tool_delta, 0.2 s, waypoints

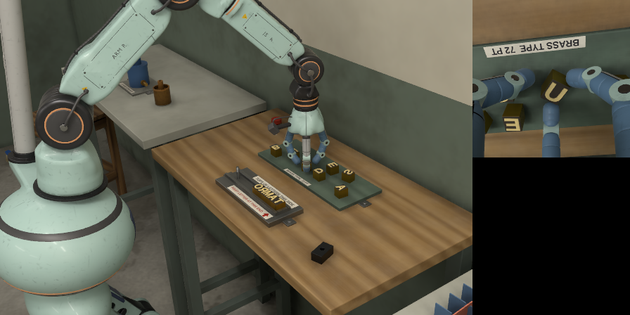R 122 720 1275, -1 100 0, 9 0 100, 36, tips 0 -27 146, 22 13 147, -23 13 146. Base. Camera 756, -4 48 88, 100 8 0

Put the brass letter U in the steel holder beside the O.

R500500501500500500501t500500500i501501499m499500500 B500500500
